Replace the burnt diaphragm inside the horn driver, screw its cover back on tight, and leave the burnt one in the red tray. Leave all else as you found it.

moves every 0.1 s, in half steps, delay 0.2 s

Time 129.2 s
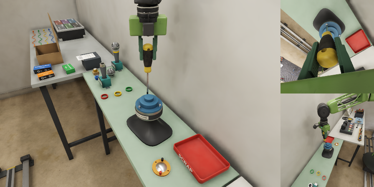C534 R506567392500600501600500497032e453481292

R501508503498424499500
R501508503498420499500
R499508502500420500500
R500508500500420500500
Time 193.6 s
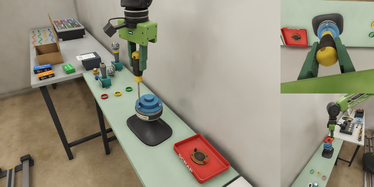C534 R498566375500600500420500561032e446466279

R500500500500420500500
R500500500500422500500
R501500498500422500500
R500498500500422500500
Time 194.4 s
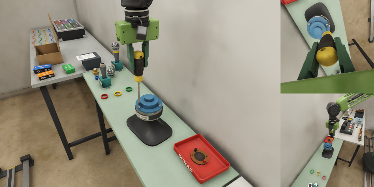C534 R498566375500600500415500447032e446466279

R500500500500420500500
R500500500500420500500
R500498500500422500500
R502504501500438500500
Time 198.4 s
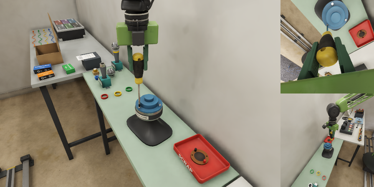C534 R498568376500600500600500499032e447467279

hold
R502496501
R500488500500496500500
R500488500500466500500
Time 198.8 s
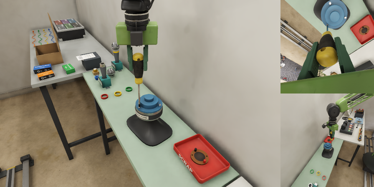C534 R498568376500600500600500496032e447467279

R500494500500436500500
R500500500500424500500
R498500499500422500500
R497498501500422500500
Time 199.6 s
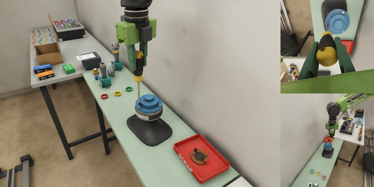C534 R498566376500600500563500578032e446466279

R498498499500422500500
R500498500500422500500
R500500500500422500500
R500500500500420500500
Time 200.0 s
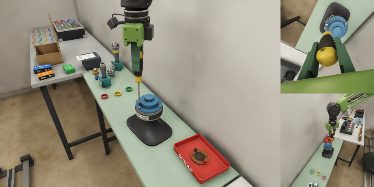C534 R498566376500600500508500600032e446466279

R500500500500420500500
R501500498500422500500
R501500498500422500500
R498498499500422500500
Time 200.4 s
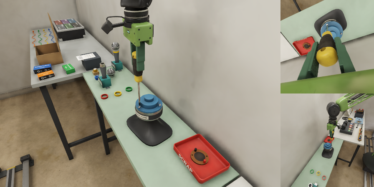C534 R498566376500600500449500586032e446466279

R498500499500422500500
R500500500500422500500
R503500499500422500500
R501500498500422500500
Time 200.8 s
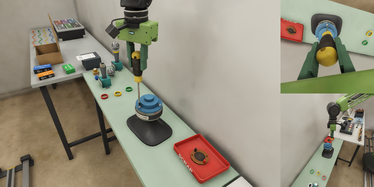C534 R498566375500600500409500542032e446466279

R500498500500422500500
R500498500500420500500
R500500500500420500500
R500500500500422500500
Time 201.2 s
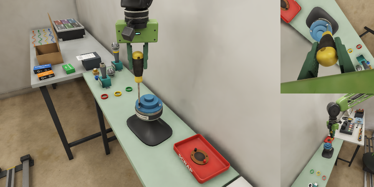C534 R498566375500600500401500484032e446466279

R502500501500422500500
R503500499500422500500
R501500498500422500500
R500500500500422500500
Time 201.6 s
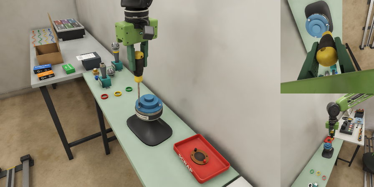C534 R498566375500600500428500430032e446466279

R499500502500422500500
R502500501500424500500
R500506500500448500500
R500516500
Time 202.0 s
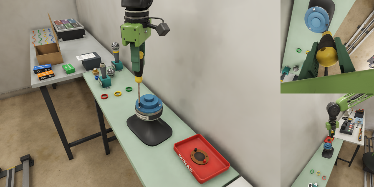C534 R498566375500600500480500402032e446466279

R500516500500524500500
R500506500500560500500
R500506500500576500500
R500506500500580500500
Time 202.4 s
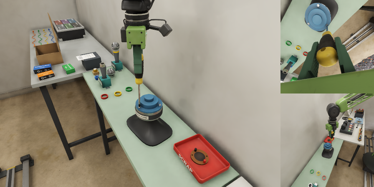C534 R498568375500600500482500402032e447466279

R500506500500580500500
R500506500500580500500
R500506500500580500500
R499506502500582500500
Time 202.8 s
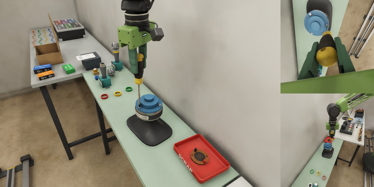C534 R498568375500600500430500429032e446466279

R499506502499582502500
R499506502500580500500
R500506500500580500500
R499506502500580500500
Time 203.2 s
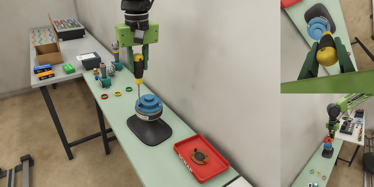C534 R498568375500600500402500481032e446466279

R500506500500582500500
R499506502500582500500
R502506501500580500500
R501506503500580500500
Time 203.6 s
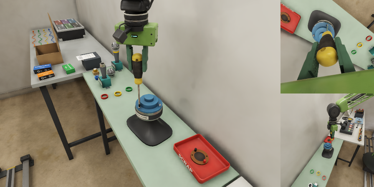C534 R498568375500600500409500541032e446466279

R502506501500582500500
R502506501500582500500
R502506501500580500500
R501506503500580500500
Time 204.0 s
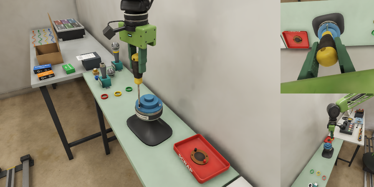C534 R498568375500600500448500585032e446467279

R501506503498580499500
R502506501500580500500
R500506500500582500500
R500506500500582500500
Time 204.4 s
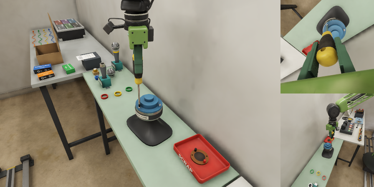C534 R498568376500600500505500600032e446467279

R502506501498580499500
R502506501500580500500
R502506501500580500500
R502506501500582500500
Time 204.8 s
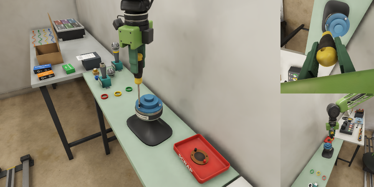C534 R498568376500600500561500579032e446467279

R502506501500582500500
R503506499500580500500
R500506500500580500500
R500506500500560500500
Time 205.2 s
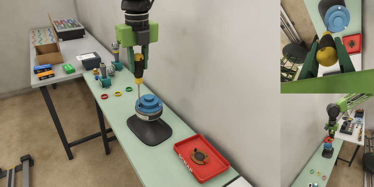C534 R498568376500600500595500530032e447467279

R500506500498528499500
hold
hold
R500504500
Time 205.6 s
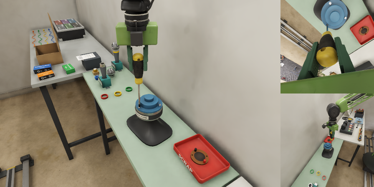C534 R498568376500600500600500497032e446467279

R502496501
R503488499499496502500
R501488498500468500500
R498494499500436500500
R497498501500424500500
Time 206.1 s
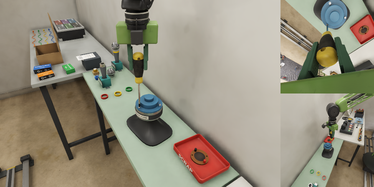C534 R498566376500600500600500501032e446467279

R500500500500422500500
R500500500500422500500
R499500502500422500500
R500500500500422500500
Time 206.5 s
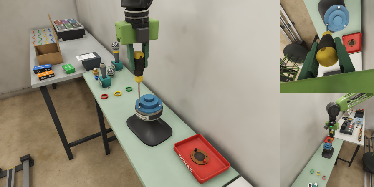C534 R498566376500600500583500556032e446466279

R498500499500422500500
R500500500499422502500
R500500500499420502500
R500500500500420500500
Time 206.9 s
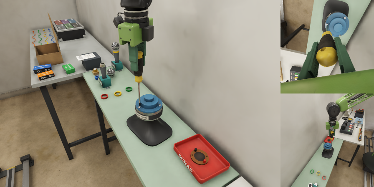C534 R498566376500600500537500593032e446467279

R498498499502422501500
R498500499500422500500
R501500498500422500500
R498498499500422500500
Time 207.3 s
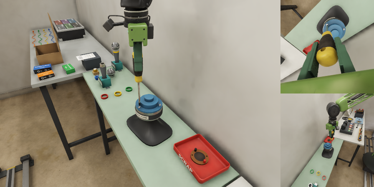C534 R498566376500600500477500597032e446466279

R501498498500422500500
R500500500500422500500
R500500500500422500500
R501500498500422500500
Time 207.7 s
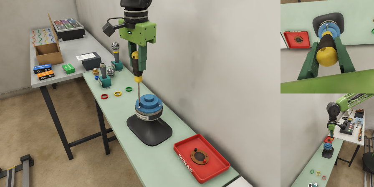C534 R498566376500600500426500567032e446466279

R501500498500420500500
R500500500500420500500
R500498500500422500500
R501498498500422500500
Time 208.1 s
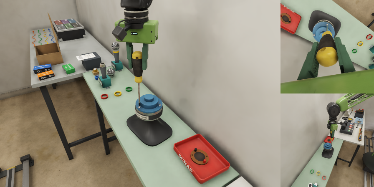C534 R498566375500600500401500513032e446466279

R501500498500422500500
R500500500500422500500
R500500500500422500500
R502500501500422500500
